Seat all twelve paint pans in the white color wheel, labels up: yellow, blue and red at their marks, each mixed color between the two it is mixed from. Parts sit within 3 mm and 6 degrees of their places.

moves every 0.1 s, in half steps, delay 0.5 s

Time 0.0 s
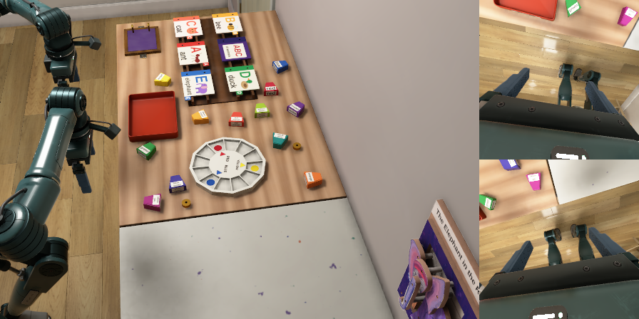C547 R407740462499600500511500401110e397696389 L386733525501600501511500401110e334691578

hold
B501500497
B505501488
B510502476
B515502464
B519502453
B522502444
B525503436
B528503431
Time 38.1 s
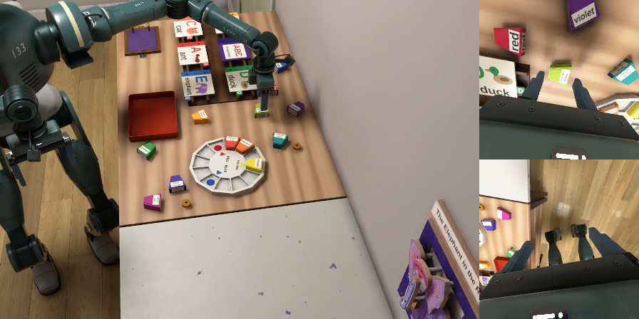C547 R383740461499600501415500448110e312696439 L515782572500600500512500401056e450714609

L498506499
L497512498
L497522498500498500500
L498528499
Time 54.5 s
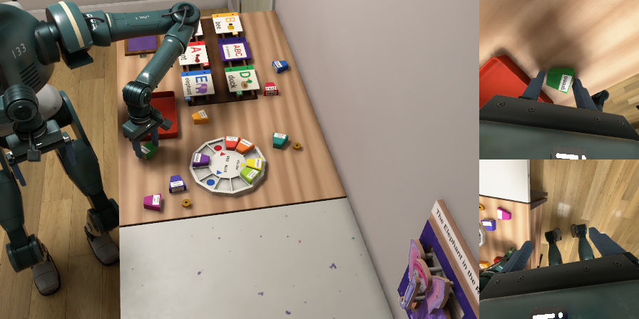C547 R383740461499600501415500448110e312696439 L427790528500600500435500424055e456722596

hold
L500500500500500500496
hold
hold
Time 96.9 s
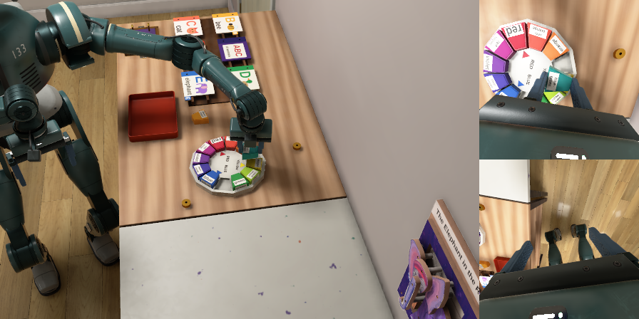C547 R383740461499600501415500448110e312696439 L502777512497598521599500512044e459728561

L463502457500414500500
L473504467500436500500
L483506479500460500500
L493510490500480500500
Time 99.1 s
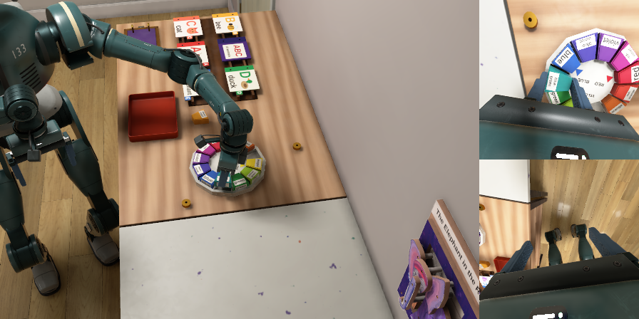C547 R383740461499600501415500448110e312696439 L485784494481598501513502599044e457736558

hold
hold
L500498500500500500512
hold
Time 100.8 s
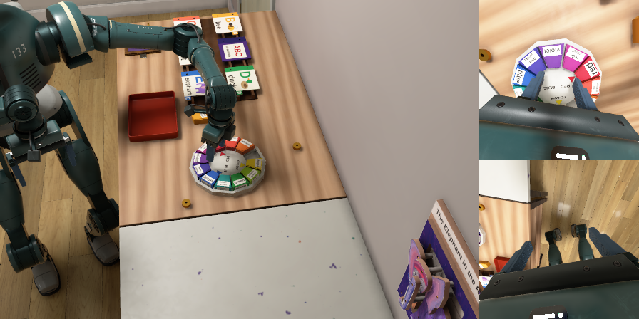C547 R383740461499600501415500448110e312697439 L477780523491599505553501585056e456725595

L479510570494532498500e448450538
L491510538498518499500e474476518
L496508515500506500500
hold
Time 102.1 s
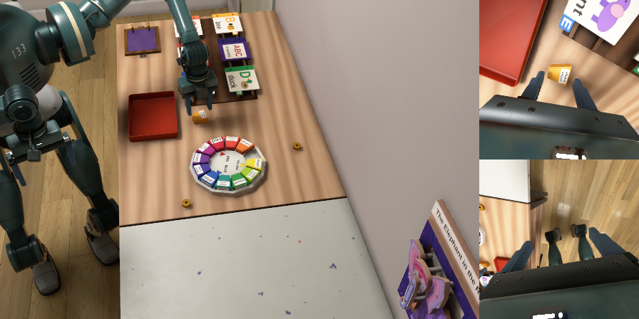C547 R383740461499600501415500448110e312696439 L465783563500600500593500538056e435692622

L500518500500500500496
L500510500
L500506500
L500502500500498500496
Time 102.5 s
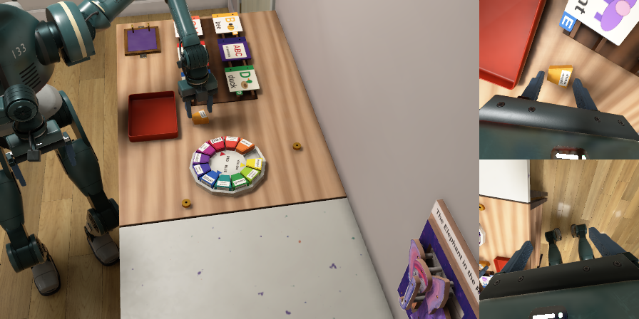C547 R383740461499600501415500448110e312696439 L465787563500600500593500538056e437693621

hold
L500500500500500500496
hold
L500500500500500500496
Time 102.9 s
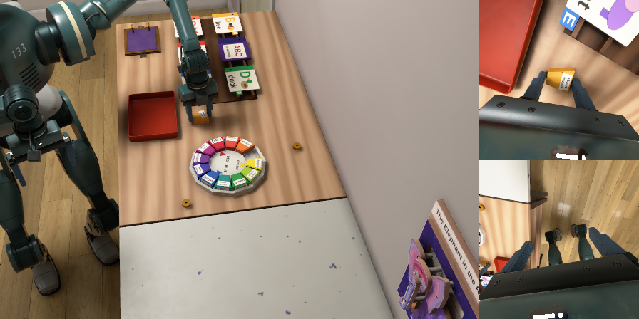C547 R383740461499600501415500448110e312696439 L465790563500600500593500538052e438694620

hold
hold
L500490500
L500476500
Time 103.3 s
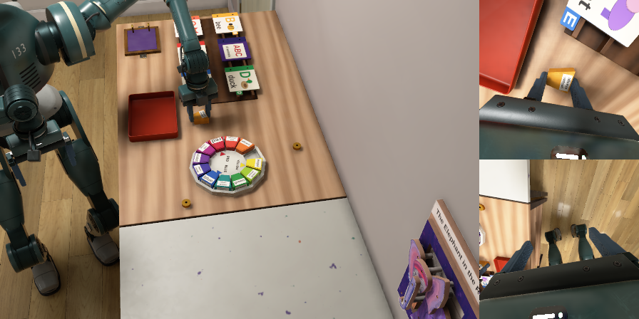C547 R383740461499600501415500448110e312696439 L465790563500600500592500538044e438694620

L506452495
L516438482
L539448459
L562468434
L579488417
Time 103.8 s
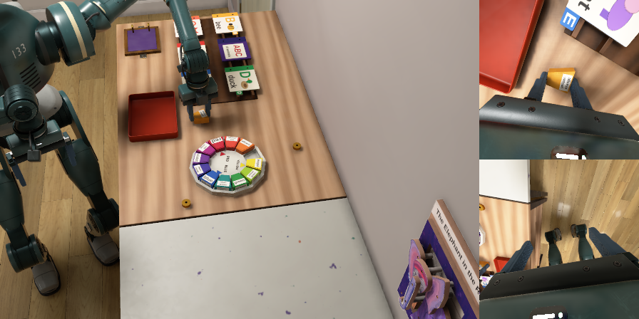C547 R383740461499600501415500448110e312696439 L465788563500600500592500539044e437693621

L586498407
L588502404
L590502405
L587502408e540592385
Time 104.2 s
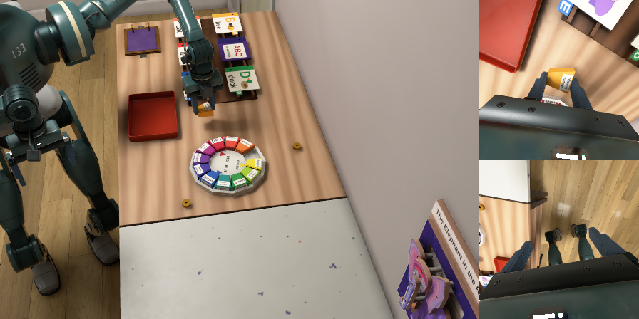C547 R383740461499600501415500448110e312696439 L473777555500600500592500539044e441698618

L580504415e528558383
L560504435e516536407
L537508461e508518440
L519510485
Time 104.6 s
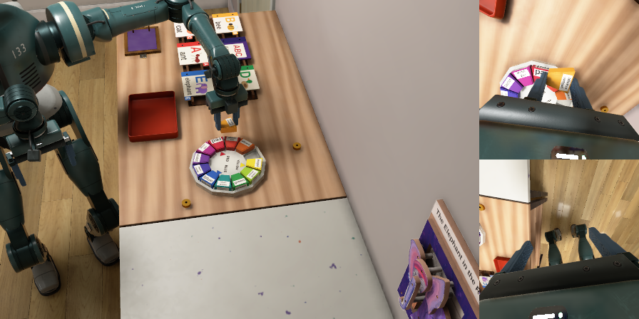C547 R383740461499600500415500448110e312696439 L492776535499600500592501539044e454722600

L506512495
L503512500
L500510500
L500506500
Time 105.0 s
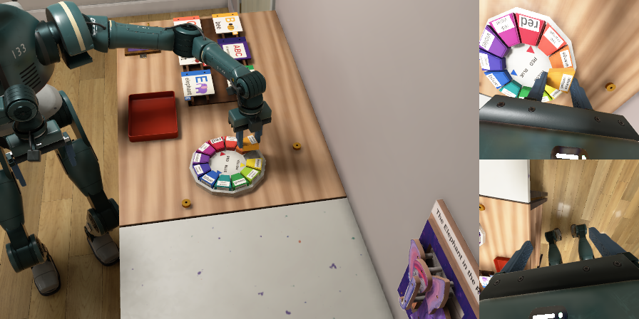C547 R383740461499600500415500448110e312696439 L504778521499600500592501539044e459731580

hold
hold
L502506501
L503512500
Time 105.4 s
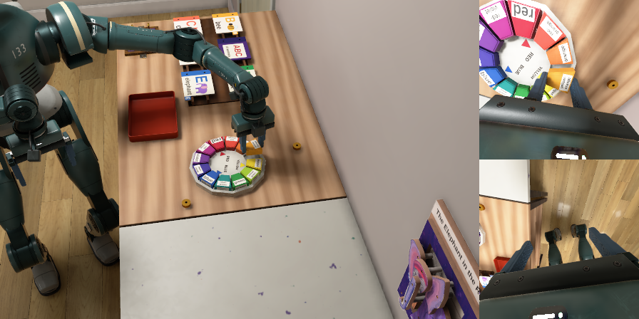C547 R383740461499600501415500448110e312696439 L505780520500600500592500539044e459732579

L502520501
L500524500
L500524500
L500520500
L500516500
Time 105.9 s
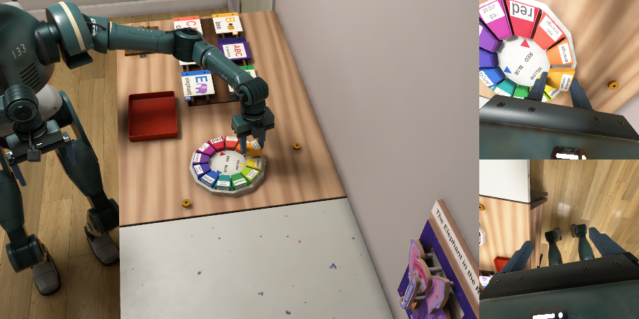C547 R383740461499600501415500448110e312696439 L506781520500600500592500539044e458732579

L500514500
L500508500
hold
hold
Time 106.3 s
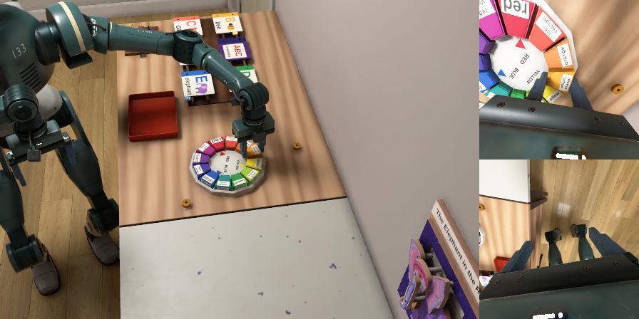C547 R383740461499600501415500448110e312696439 L506786520500600500592500539044e458733578

L500508500500500500512
L500506500
hold
hold
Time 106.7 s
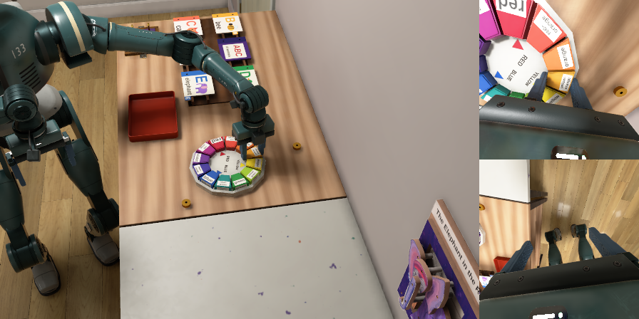C547 R383740461499600501415500448110e312696439 L506788520500600500592500539044e458734578

L500494500
L500484500
L490458503500504500500
L476424509500508500500
L457398517500516500524
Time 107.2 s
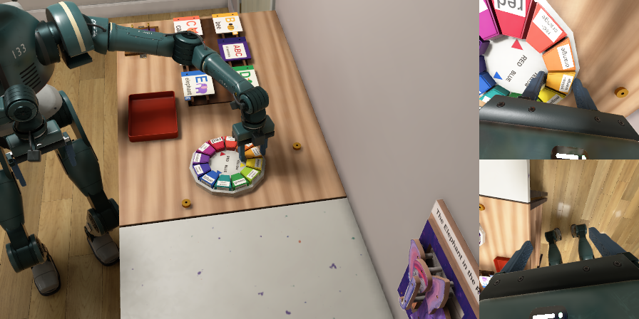C547 R383741461499600501415500448110e312696439 L506788520500600500592500539056e458734578

L439386524500522500500
L428406528500526500500
L429438527499526502500
L446472522500520503500
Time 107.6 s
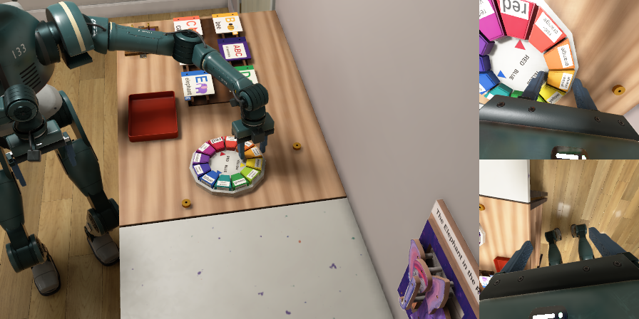C547 R383740461499600501415500448110e312696439 L504782521500600500593500537056e458731581

L468490513500512503500
L485500506
hold
hold
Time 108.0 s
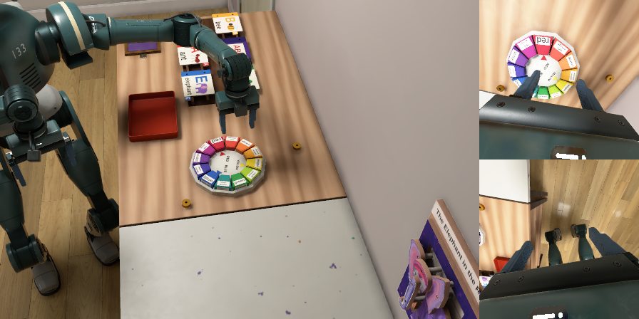C547 R383740461499600501415500448110e312696439 L491761526501600500598499521080e457723593

hold
hold
hold
hold
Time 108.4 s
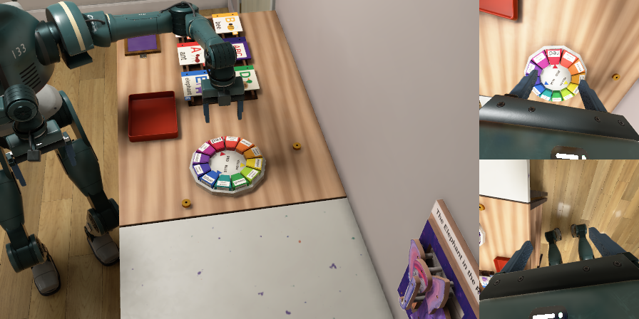C547 R383740461499600501415500448110e312696439 L485759529500600500599500514080e456721596

hold
hold
hold
hold
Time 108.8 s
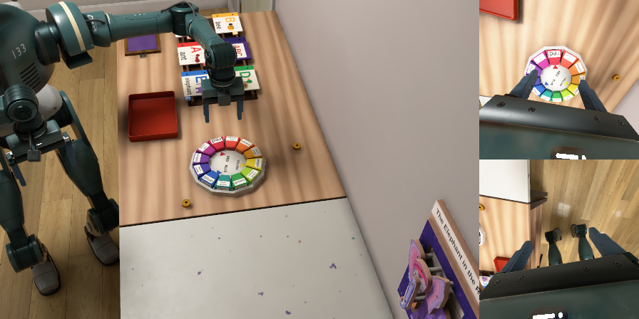C547 R383740461499600501415500448110e312696439 L485759529500600500599500514080e456721596

hold
hold
hold
hold
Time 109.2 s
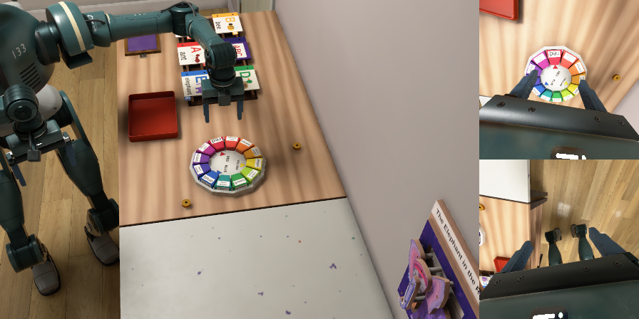C547 R383740461499600501415500448110e312696439 L485759529500600500599500514080e456721596

done
